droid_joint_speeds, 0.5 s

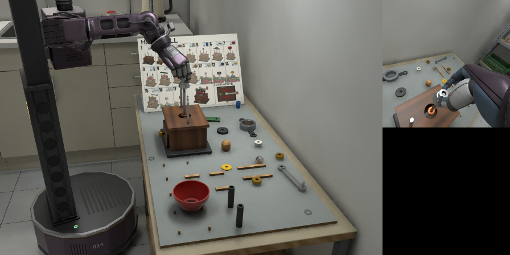R joints 58 121 -56 105 78 -62 77, 301 -593 244, 30 10 -95, 26 -96 -2, 7, tips 13 25 104, 13 52 105, 6 38 53, -8 36 47, -18 35 43. Torso joints 601. Base. Camera -170 -1617 656, 39 80 -46, 90 -44 0

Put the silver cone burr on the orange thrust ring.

[0.01, 0.00, -0.08, 0.03, -0.04, 0.06, 0.04, 1.00, 0.000, 0.000, 0.000, 0.000, 0.000, 0.000, 0.000, 0.000, 0.000, 0.000, 0.000, 0.000, 0.000, 0.000, 0.000, 0.000, 0.000, 0.000, 0.000]
